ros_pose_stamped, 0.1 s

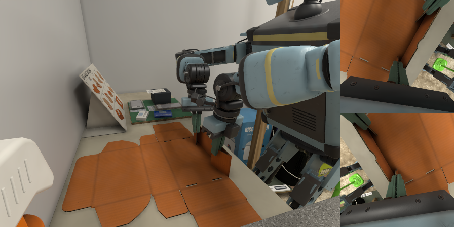R 432 -67 67, 4 14 -99, 96 -29 0, 2. L 434 81 66, 4 -14 -99, -97 -24 0, 2. Base. Camera 704 481 377, -27 -89 -38, -96 30 -1
right_pose: {position: {x: 0.4319, y: -0.0670, z: 0.0670}, orientation: {x: -0.800, y: -0.595, z: -0.058, w: 0.045}}
right_gripper: {position: 0.0018}
left_pose: {position: {x: 0.4337, y: 0.0811, z: 0.0661}, orientation: {x: 0.785, y: -0.616, z: 0.058, w: 0.045}}
left_gripper: {position: 0.0018}
base: {forward: 0.0000, left: 0.0000, turn_left: 0.000}

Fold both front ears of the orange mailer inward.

right_pose: {position: {x: 0.4475, y: -0.0757, z: 0.0640}, orientation: {x: -0.886, y: -0.459, z: -0.059, w: 0.033}}
right_gripper: {position: 0.0004}
left_pose: {position: {x: 0.4504, y: 0.0897, z: 0.0641}, orientation: {x: 0.873, y: -0.482, z: 0.063, w: 0.029}}
left_gripper: {position: 0.0000}
base: {forward: 0.0000, left: -0.0001, turn_left: 0.000}
